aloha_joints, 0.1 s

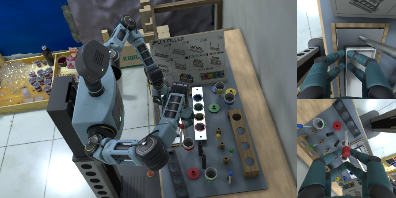R joints 121 28 -106 108 -64 82 97, 398 -53 305, 0 0 -100, -93 38 0, 12, tips 19 -15 130, 19 14 130, -19 5 127, -19 -5 127. L joints 79 83 -121 137 -128 63 69, 280 281 36, 5 1 -100, 100 8 5, 3, tips 18 9 130, 19 -10 130, -19 -10 130, -19 9 130. Torso joints 742. Base. Camera 433 -915 1601, -12 61 -79, 99 1 -14
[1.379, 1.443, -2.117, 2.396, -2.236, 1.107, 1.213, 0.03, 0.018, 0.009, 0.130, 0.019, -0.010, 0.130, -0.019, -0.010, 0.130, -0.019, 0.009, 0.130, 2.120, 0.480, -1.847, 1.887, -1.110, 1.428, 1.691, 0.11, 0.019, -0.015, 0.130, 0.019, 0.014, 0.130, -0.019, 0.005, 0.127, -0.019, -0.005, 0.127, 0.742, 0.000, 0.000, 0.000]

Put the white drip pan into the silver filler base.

[1.379, 1.441, -2.117, 2.396, -2.236, 1.109, 1.214, 0.05, 0.018, 0.010, 0.130, 0.019, -0.011, 0.131, -0.019, -0.011, 0.130, -0.019, 0.011, 0.130, 2.120, 0.481, -1.847, 1.887, -1.110, 1.428, 1.691, 0.00, 0.019, 0.013, 0.115, 0.019, -0.028, 0.095, -0.019, -0.026, 0.103, -0.019, 0.026, 0.103, 0.742, 0.000, 0.000, 0.000]
